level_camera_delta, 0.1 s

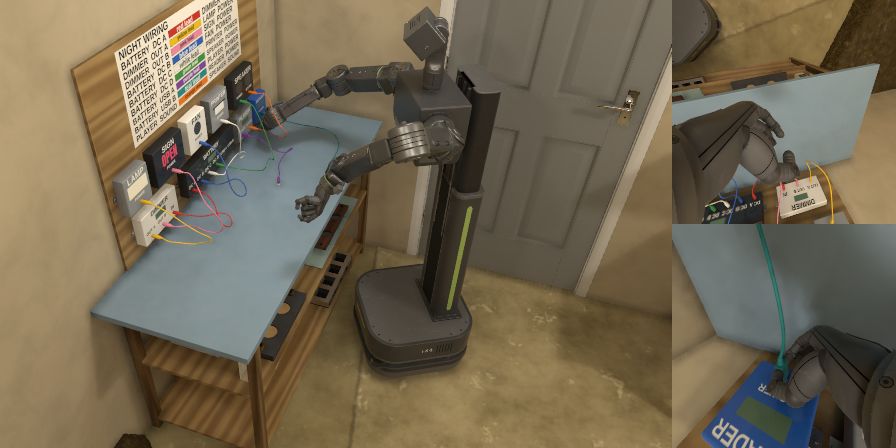R -264 1280 2261, -45 -4 89, 10 99 9, 6, tips 19 26 90, 15 51 92, 6 38 52, -8 36 47, -19 35 43. L -90 1127 1410, -95 18 -27, -18 -98 -5, 12, tips 14 -22 91, 14 -57 91, 5 -36 62, -8 -34 56, -18 -33 50. Base. Camera 2120, 2 64 77, 100 -3 0

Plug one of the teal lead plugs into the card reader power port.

R493501502500500498494t500524484i506477482m500500500r500500499l501501499 L499500500500500500499t500499500i500500500m500500500r500500500l500500500 B500500500
